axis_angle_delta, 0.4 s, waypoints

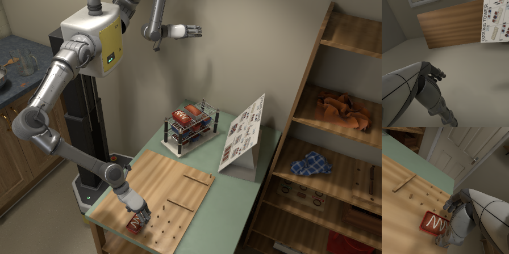R 496 -616 87, -1 0 -100, 95 -31 0, 69, tips 11 7 134, 25 92 135, 6 92 135, -11 93 131. L 456 230 515, 31 88 -37, -92 18 -35, 104, tips 9 10 133, 25 -112 135, 6 -113 135, -11 -113 131. Camera 836 -1297 1245, -16 74 -66, 96 27 7

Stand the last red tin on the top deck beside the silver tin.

right position: 0.0 0.0 -0.2; rotation: 0.05 -0.04 1.00 7.0; gripper: 6.6; thumb: 0.0 0.3 0.0; index: 0.0 0.0 0.0; middle: 0.0 -0.1 0.0; ring: 0.0 0.0 0.0
left position: 0.0 0.0 0.0
